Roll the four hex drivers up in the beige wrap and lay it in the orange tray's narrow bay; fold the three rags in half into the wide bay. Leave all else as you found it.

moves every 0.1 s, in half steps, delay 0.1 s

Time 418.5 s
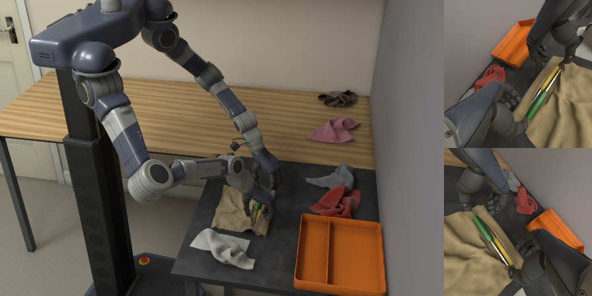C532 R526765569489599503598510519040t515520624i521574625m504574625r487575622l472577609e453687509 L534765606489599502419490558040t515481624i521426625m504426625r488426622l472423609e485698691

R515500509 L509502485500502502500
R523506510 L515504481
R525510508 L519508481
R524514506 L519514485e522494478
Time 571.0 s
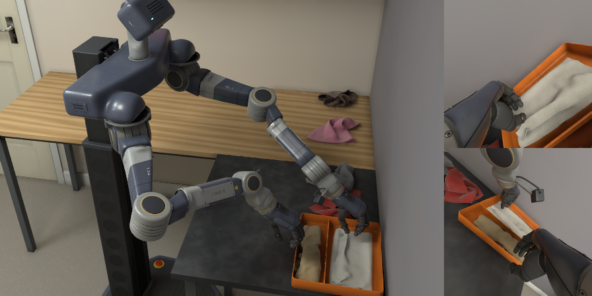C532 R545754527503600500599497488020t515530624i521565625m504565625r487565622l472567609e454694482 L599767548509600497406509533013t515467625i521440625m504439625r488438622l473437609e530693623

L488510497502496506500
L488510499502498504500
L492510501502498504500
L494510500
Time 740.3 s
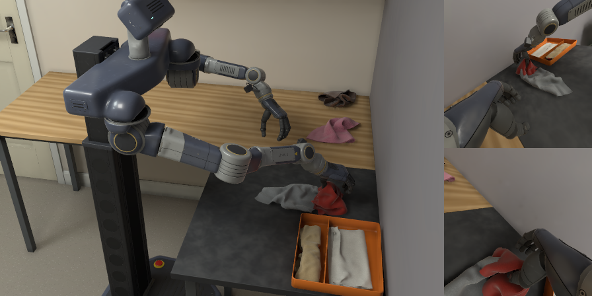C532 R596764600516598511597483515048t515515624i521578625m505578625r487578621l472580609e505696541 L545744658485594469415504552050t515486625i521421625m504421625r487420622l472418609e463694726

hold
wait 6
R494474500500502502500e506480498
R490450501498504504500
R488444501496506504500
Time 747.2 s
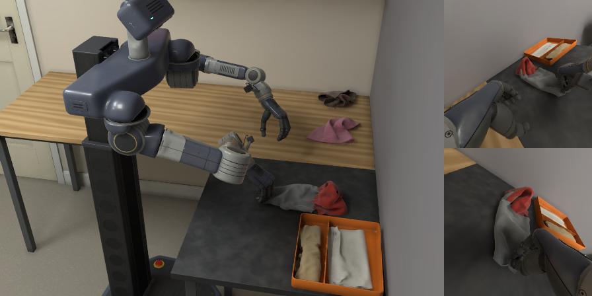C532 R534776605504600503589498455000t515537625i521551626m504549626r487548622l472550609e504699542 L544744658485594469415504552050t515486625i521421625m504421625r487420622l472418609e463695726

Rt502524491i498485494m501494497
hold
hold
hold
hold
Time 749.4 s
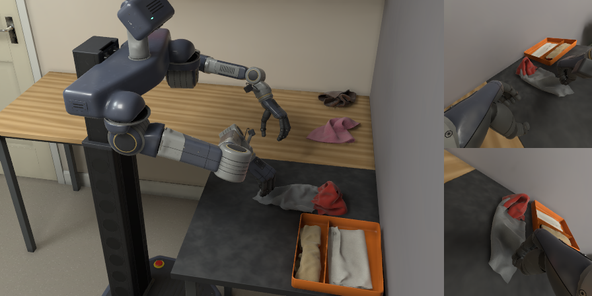C532 R535768605504600503589498455000t513541624i519549625m505547625r487547622l472549609e505695541 L545744658485594469415504552050t515486625i521421625m504421625r487420622l472418609e463695726

R502472498t503512495m500499498r500503500e502486496
R502474496t503514494i499492496m500498498e502486496
R500484498t502506498i499496498m500499499
R498494500t501500499i500498499m500500501
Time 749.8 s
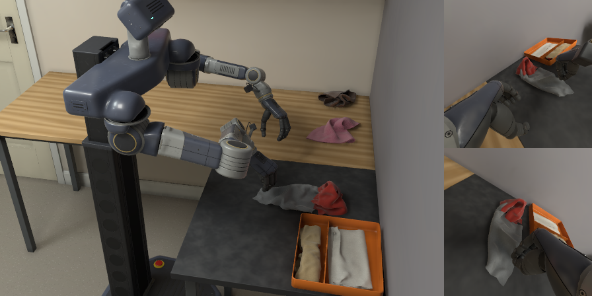C532 R536762605504600503589498455000t514544623i521551626m504549625r487551622l472553609e506692540 L545744658485594469415504552050t515486625i521421625m504421625r487420622l472418609e463695726

Rm501500500
hold
Rt500502500i500498500
R496508498t500497501i500504501m500505501r500505500l499505501
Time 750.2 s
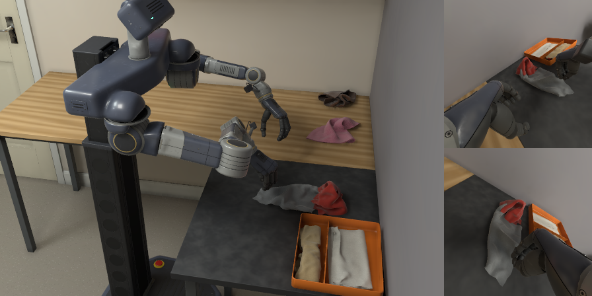C532 R536761605504600503589498455000t515541623i522551625m504549625r487551622l472553609e506691540 L545744658485594469415504552050t515486625i521421625m504421625r487420622l472418609e463695726

R492516499500502498500t500488501i501513501m499513501r500511500l499511501
R492518499498502498500t500482501i500518501m500517502r500515500l500517500
R492518499i499517500m500513500r501510500l501511500
R494518498498502500500i499509498m500509499r500510500l501508499
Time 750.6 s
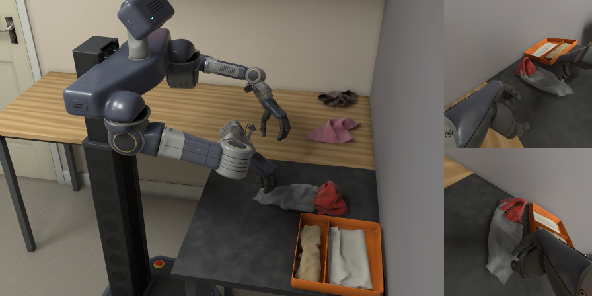C532 R536764605505600503589497455015t514531624i522562627m504561626r487561622l471564610e505693541 L545744658485594469415504552050t515486625i521421625m504421625r487420622l472418609e463695726

R494520498r500506500l501505499
R492520499t501499500
R492516499498500500500l500502500
R496508498
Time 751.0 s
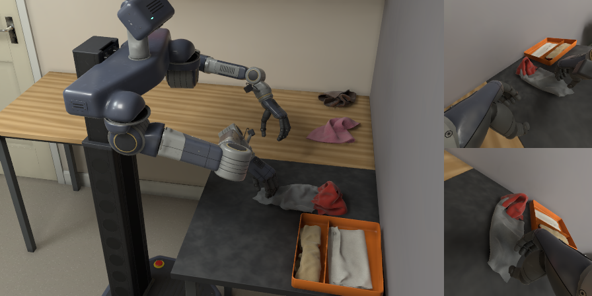C532 R535769605505600502589497454032t515523624i521570625m504570625r487571622l473573609e505696542 L545744658485594469415504552050t515486625i521421625m504421625r487420622l472418609e463695726

hold
R496500500
R496500500
hold
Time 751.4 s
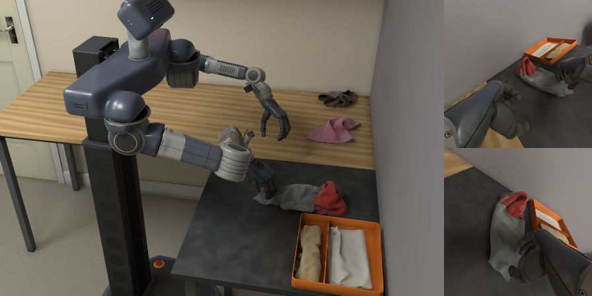C532 R534770605505600501589496454032t515523624i521571625m504570625r487571622l473573609e505697542 L545744658485594469415504552050t515486625i521421625m504421625r487420622l472418609e463695726

hold
R498504498
R498510498e500502504
R498514500e500504506
R498512500e500504506
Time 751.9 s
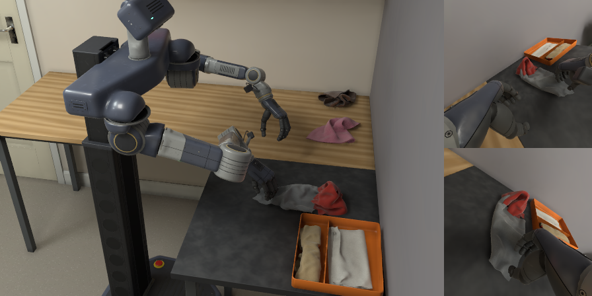C532 R534771605505600501589496454032t515523624i521571625m504570625r487571622l473573609e505697543 L545744658485594469415504552050t515486625i521421625m504421625r487420622l472418609e463695726

R498512498e500504504
R498512498
R496512500
R498512500
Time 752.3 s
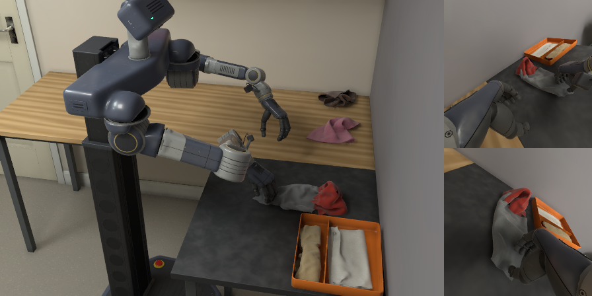C532 R534775605505600501589496454032t515523624i521571625m504570625r487571622l473573609e505698543 L545744658485594469415504552050t515486625i521421625m504421625r487420622l472418609e463695726

hold
hold
hold
Rt500504500i500497500m500496500r500496500l500496500
Rt500505500i500496500r500495500l500495500
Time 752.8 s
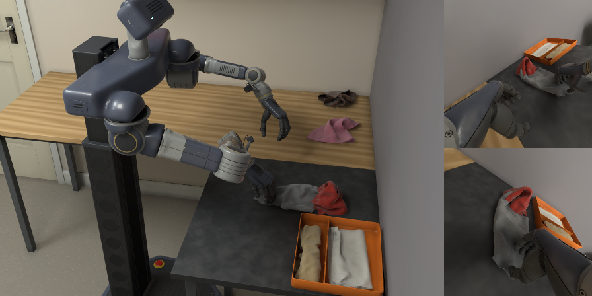C532 R534776605505600501589496454032t515523624i521571625m504570625r487571622l473573609e504699544 L544744658485594469415504552050t515486625i521421625m504421625r487420622l472418609e463695726

Rm500496500r500495500l500495500
Rt500504500i500496500m500496500r500495500l500495500
Rt500504500i500496500m500496500r500495500l500495500
Rt500504500i500496500m500496500r500495500l500495500
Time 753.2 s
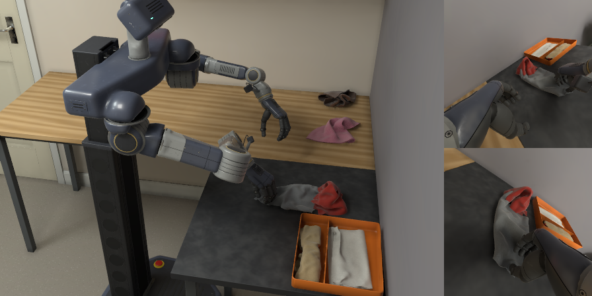C532 R534776605505600501589496454023t515528624i521566625m504565625r487565622l472567609e504699544 L545744658485594469415504552050t515486625i521421625m504421625r487420622l472418609e463695726

Rt500504500i500496500m500496500r500495500l500495500
Rt500504500i500496500m500496500r500495500l500495500
Rt500504500i500496500m500495500r500495500l500495500
Rt500504500i500496500m500495500r500494500l500495500
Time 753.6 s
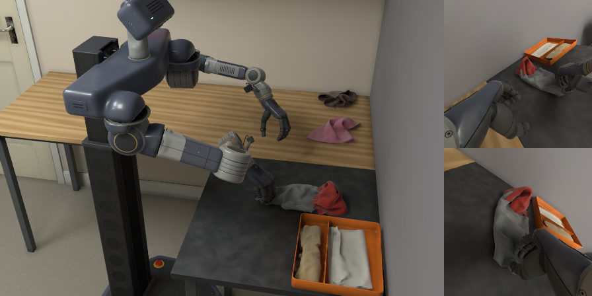C532 R534776605505600501589496454013t515532624i521561625m504560625r487558622l472560609e504699544 L545744658485594469415504552050t515486625i521421625m504421625r487420622l472418609e463695726

Rt500504500i500496500m500495500r500494500l500495500
R496502498t500504500i500496500m500495500r500494500l500495500
Rt500504500i500496500m500495500r500494500l501495500
Rt500504500i500495500m500495500l501495500
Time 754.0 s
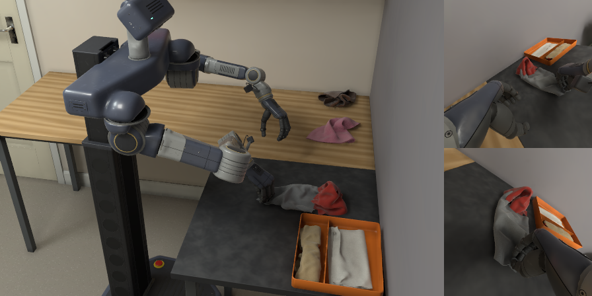C532 R534776605505600501589496454002t515537624i521556625m504554625r487551622l472554609e504699544 L545744658485594469415504552050t515486625i521421625m504421625r487420622l472418609e463695726

Rt500505500i500495500m500495500
Rt500506500i500495500m500494500
Rt500502499i499494498m500498499
Rt501512497i499494498m500495498
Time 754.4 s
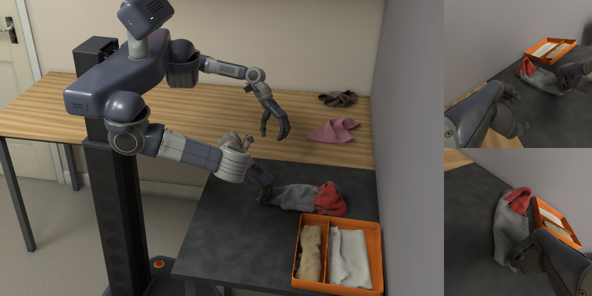C532 R534776605505600501589496454000t515538626i522553626m504551627r487547622l473549609e504699544 L545744658485594469415504552050t515486625i521421625m504421625r487420622l472418609e463695726

Rt501521493i499491496m501493496
R496504498t502528490i499488495m501492496
Rm501491496
hold
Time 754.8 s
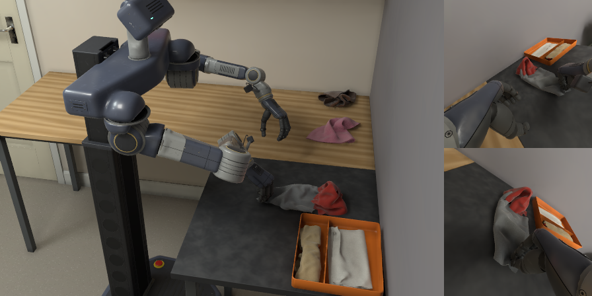C532 R534776605505600501589496454000t515537626i522550625m504550627r487547622l473549609e504699544 L545744658485594469415504552050t515486625i521421625m504421625r487420622l472418609e463695726

hold
hold
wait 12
R498494498
R498486498
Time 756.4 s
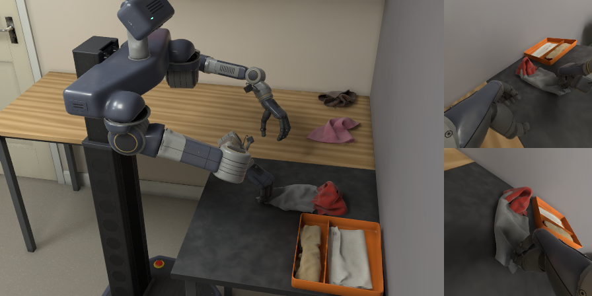C532 R534776605505600501589496454000t514546624i523548625m503547625r487547622l473549609e504699544 L545744658485594469415504552050t515486625i521421625m504421625r487420622l472418609e463695726

R500480498
R500478498
R500478498
R500478498
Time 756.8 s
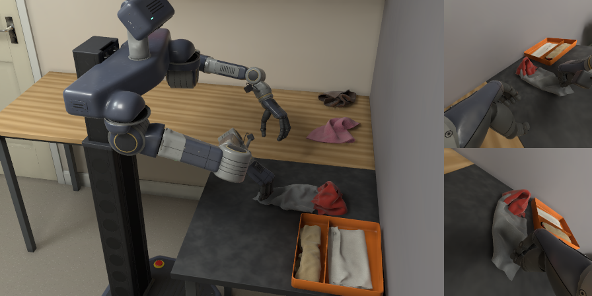C532 R534772605505600501589496454000t514546624i524549625m503547626r487547622l473549609e505698543 L545744658485594469415504552050t515486625i521421625m504421625r487420622l472418609e463695726

R500480500t501497500i497501500m501503499r500504500l500502500
R500482500i497502500l500504500e504484500
R498488500
Rt503514495i499492497m500497498
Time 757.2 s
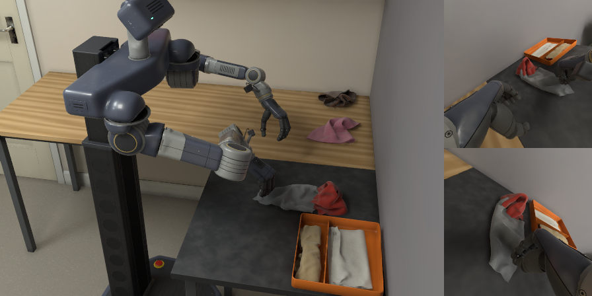C532 R535769605505600501589496454000t514544624i522551626m504549625r487549622l473550609e505695542 L545744658485594469415504552050t515486625i521421625m504421625r487420622l472418609e463695726

Rt502508497i500494498m500498499
R498500498t501503499i500497499m500499500
Rt501501499m500500501
Ri500498499m500499500
Rm500500499
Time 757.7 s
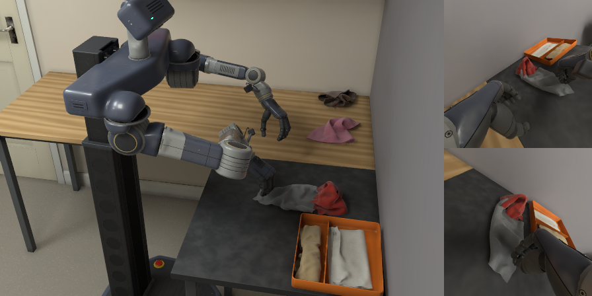C532 R535768605505600501589496454000t514544623i522551626m504550625r487551622l473553609e505694542 L545744658485594469415504552050t515486625i521421625m504421625r487420622l472418609e463695726

R500500498
hold
hold
hold
R494502500500488500500t501500500i500499500m500501501r500502500l499501500
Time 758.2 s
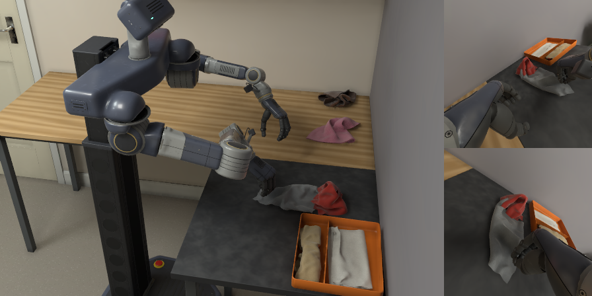C532 R535768604505600501589496454000t514544623i522551625m504550625r487551622l473553609e505695542 L545744658485594469415504552050t515486625i521421625m504421625r487420622l472418609e463695726

R494504502500476500500t500493501i501507501m500507501r500507500l499507500
R494506502500472502500t500485501i500516502m500510501r500514500l500511500
R494506502498472502500t500483500i500516501m500514500r500510500l500513500
R494506502498472502500t500489500i499509499r500509500l501508500e499488484
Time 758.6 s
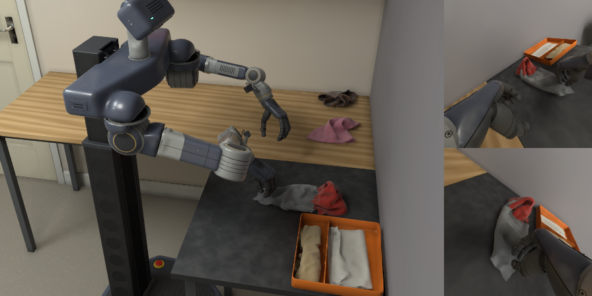C532 R534769605504600501595497470011t514534624i523562627m504558626r487561622l472562609e505694539 L545744658485594469415504552050t515486625i521421625m504421625r487420622l472418609e463695726

R494506502500472502500l500505500
R494506502500472502500t501499500i499500499
R494506502500472500500
R494506502498472500500e499488486
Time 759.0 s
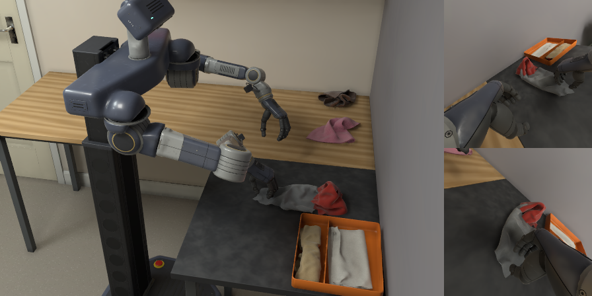C532 R533771606502600500600498491025t514527624i522567626m504566625r487567622l472568609e504692535 L545744658485594469415504552050t515486625i521421625m504421625r487420622l472418609e463695726

R494506502498476502500t500501501i499499500
R496504502500484502500
hold
R498498498
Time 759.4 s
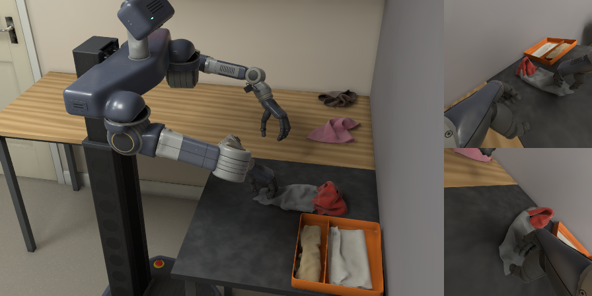C532 R533772606501600500600499506024t515527625i521566626m504566625r487567622l472569609e504690532 L545744658485594469415504552050t515486625i521421625m504421625r487420622l472418609e463695726

hold
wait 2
R498504498
R498510500
R498512500
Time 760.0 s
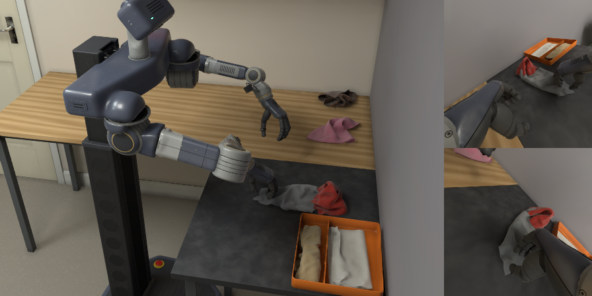C532 R533773606501600500600499506024t515528625i521566626m504566625r487567622l472569609e504690532 L545744658485594469415504552050t515486625i521421625m504421625r487420622l472418609e463695726

R498512500
R496512498
R496512498
hold
